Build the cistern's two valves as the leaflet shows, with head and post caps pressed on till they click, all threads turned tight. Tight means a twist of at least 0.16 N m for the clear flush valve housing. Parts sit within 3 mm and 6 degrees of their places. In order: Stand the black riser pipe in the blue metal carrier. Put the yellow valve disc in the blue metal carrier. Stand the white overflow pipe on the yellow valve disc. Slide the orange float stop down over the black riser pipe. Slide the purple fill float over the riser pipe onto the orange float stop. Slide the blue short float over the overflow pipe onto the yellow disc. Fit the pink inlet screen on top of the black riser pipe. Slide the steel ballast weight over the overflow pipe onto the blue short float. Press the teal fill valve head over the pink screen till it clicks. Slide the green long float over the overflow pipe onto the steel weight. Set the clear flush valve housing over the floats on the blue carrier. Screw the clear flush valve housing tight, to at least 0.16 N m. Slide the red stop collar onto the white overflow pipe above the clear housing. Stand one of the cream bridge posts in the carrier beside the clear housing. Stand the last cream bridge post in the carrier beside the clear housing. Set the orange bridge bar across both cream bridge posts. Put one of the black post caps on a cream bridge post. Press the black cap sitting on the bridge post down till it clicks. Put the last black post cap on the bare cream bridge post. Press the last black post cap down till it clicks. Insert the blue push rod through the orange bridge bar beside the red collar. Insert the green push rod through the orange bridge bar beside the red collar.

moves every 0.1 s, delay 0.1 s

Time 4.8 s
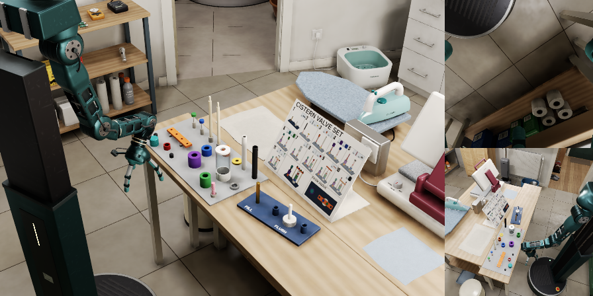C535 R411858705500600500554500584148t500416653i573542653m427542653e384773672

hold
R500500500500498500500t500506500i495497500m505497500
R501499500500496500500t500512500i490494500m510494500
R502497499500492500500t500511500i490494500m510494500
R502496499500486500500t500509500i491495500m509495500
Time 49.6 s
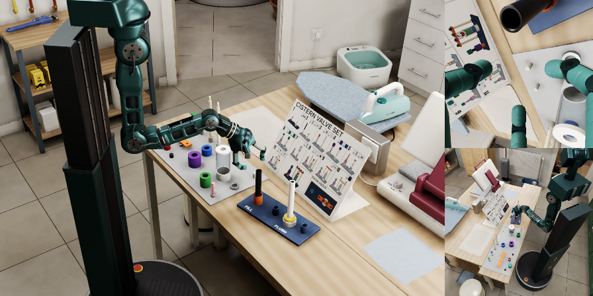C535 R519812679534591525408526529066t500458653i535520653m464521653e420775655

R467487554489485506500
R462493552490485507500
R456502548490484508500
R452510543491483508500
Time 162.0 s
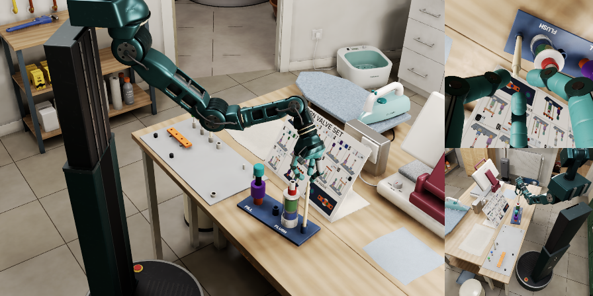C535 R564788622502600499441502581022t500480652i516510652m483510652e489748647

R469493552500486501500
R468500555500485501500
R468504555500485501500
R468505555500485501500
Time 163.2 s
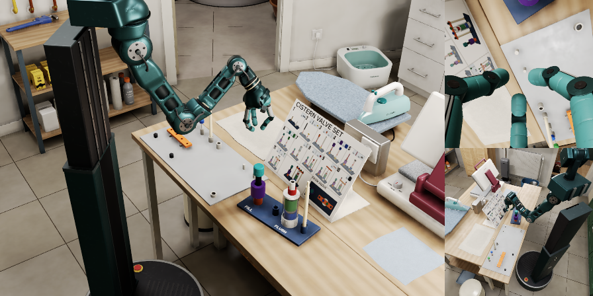C535 R524785691501600498404502528026t500479652i518510652m481511652e458767673

R469503554501485501500
R468504554501485501500
R468504554501485501500
R469503554501485501500
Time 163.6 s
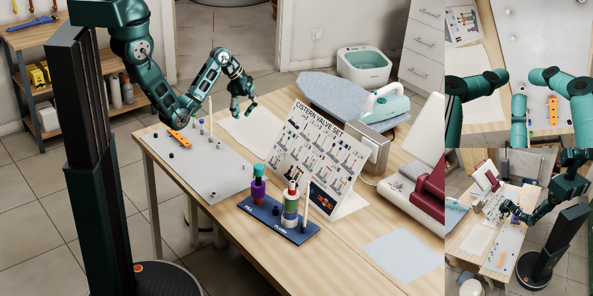C535 R510787715501600499400501506026t500479652i518510652m481511652e452768680

R469503554500485500500
R468503554501486500500
R468503554501486501500
R469502552501486501500
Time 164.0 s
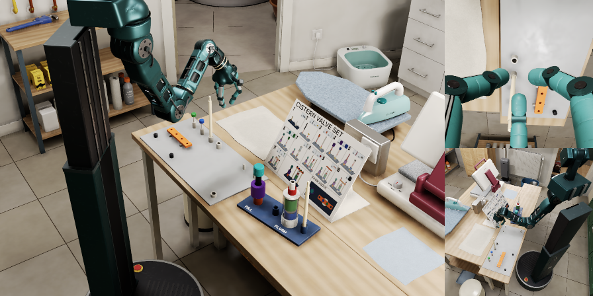C535 R496788739501600499401501484026t500479652i518510652m481511652e447766689

R472502547501487501500
R476503540501489500500
R484504527501492500500
R492505514501496500500
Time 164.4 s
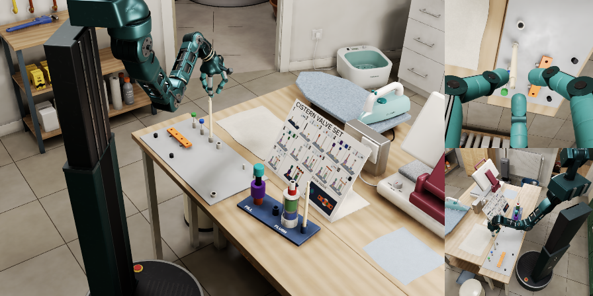C535 R484790760500600499406500465026t500479652i518510652m481511652e444762699

R497504505
hold
R501500499
hold
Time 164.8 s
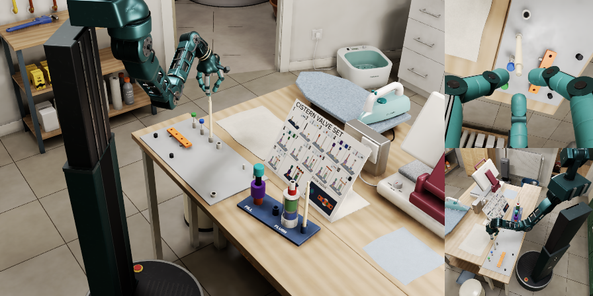C535 R481791764500600500408500462026t500479652i518510652m481511652e443761701

hold
hold
R500506500500499501500t500501500i498499500m501499500
R500514500t500505498i493496497m507496497
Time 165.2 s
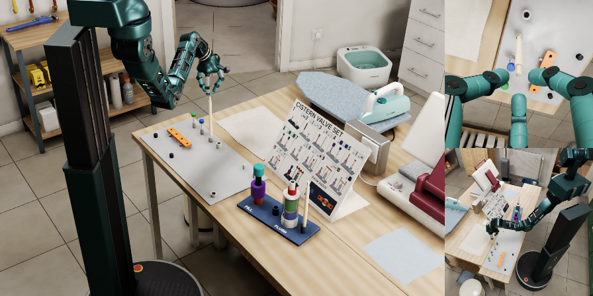C535 R481791764500600500408500462026t500479652i518510652m481511652e443761701

R501526499t500501500i498499500m501499500
R500536500t500505498i493496497m507496497
R500538500t500499501i503502501m498501501
R500534500t500502499i497499499m502499499
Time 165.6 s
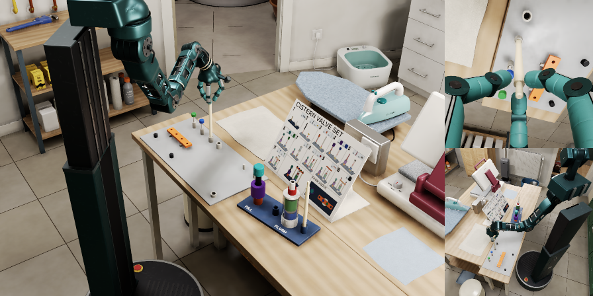C535 R482804764499600500408499461015t500483651i513507651m486508651e443763698

R500525500t500499502i501501502m498501502
R500515500t500503501i498499501m501499501
R500507499i498499501
R500502499t500505500i496498500m503498500
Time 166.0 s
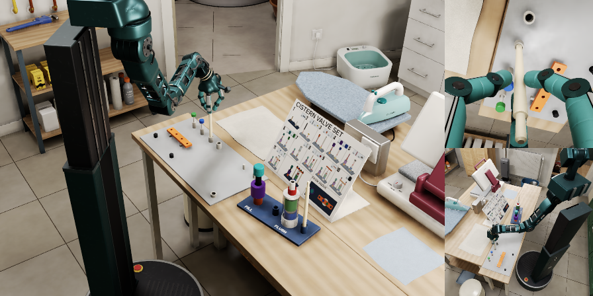C535 R482814764499600500408499461015t500483652i513508652m486508652e442764696

Rt500505500i496498500m503498500
Rt500505500i496498500m503498500
Rt500502499i497498499m502499499
Rt500506496i491495494m509495495
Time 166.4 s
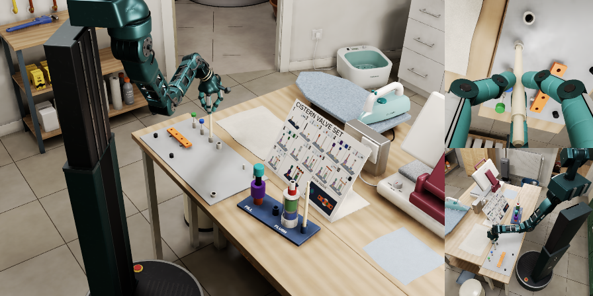C535 R482814764499600500408500461010t500487653i511506653m487507653e442764695

R500499500t500511493i485491490m515492491
R500493500t500512493i484491489m516491490
R501486499i485492491
R506478494499503500500
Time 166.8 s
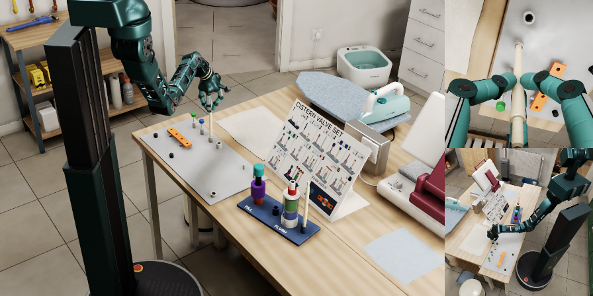C535 R482812764500600500408500461007t500488652i509505652m488507651e442764696

R515473486499507500500
R528476474500513500500m514492491
R539483462500519500500
R543488456500522500500
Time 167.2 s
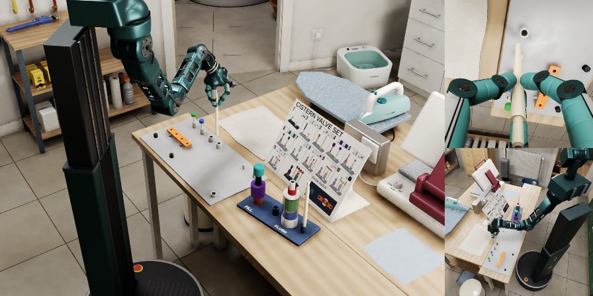C535 R490802755500600500403500475007t500488652i509505652m489507651e445764695

R542490454500522500500
R539491453499521500500
R537492452499521500500
R535493451499522500500
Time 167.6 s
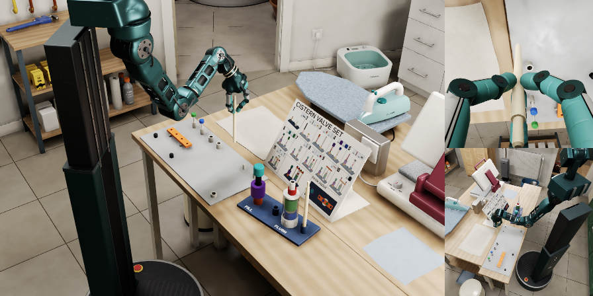C535 R508797735499600500400499508007t500488652i509505652m489507651e452765689

R533494450499522499500
R531496450499521499500
R529498448499521500500
R526498447500522500500
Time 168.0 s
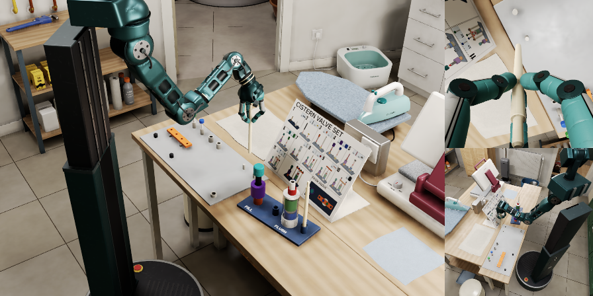C535 R522795712500600500408500540007t500488652i509505652m489507651e458765683

R524499446499522500500
R522501445499522499500
R520503444499521499500
R518504443499521500500
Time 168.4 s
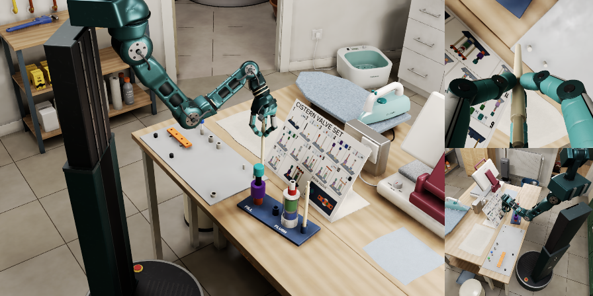C535 R533795688500600500427500568007t500488652i509505652m489507651e464764676

R516504442500522500500
R514505441500522500500
R512507441499521500500
R509508446499519499500
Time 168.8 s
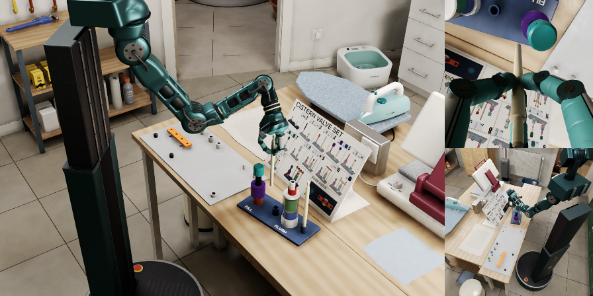C535 R539798662499600501453499588007t500488652i509505652m489507651e470763666

R507507454499516499500
R504507469499510500500
R501507484499505500500
R500504495
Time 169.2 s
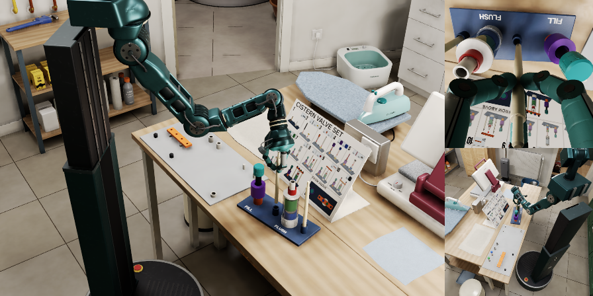C535 R542801645500600500471500596007t500488652i509505652m489507651e473761659

hold
R500500501
R500500500500500500500
R500501500
R500504500
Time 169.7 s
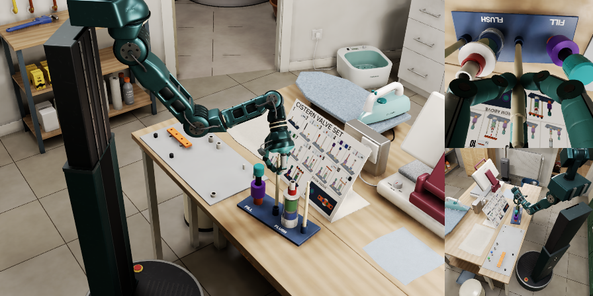C535 R542802644500600500472500596007t500488652i509505652m489507651e473761659

R500508500500500501500
R499510500
R500511500
R500515500
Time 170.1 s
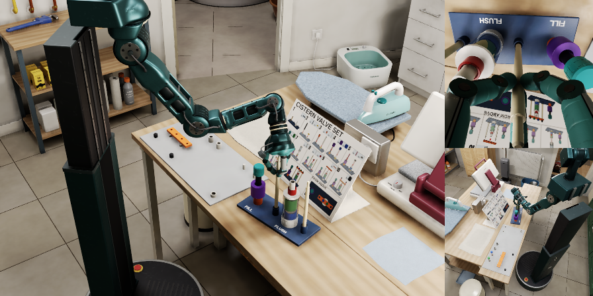C535 R542805644499600500472500596007t500488652i509505652m489507651e473761659

R500518500
R500516500
R500511500
hold
